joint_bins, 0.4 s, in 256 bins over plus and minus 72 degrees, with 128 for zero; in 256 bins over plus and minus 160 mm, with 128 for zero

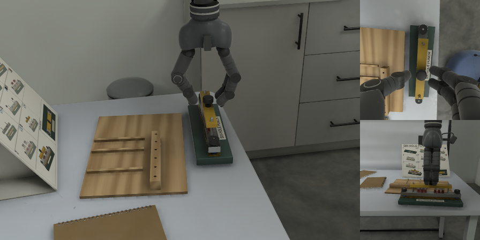R joints 117 17 -119 107 -63 20 -20, 705 1 105, -2 0 -100, -95 -31 2, 38, tips 0 -31 177, 15 30 178, -15 29 178. Torso joints 452. Camera 504 907 553, 25 -84 -48, -96 -26 -3

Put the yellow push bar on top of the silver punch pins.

134 127 130 124 125 136 125 65 128 128 128 128 128 128 128 128 128 128
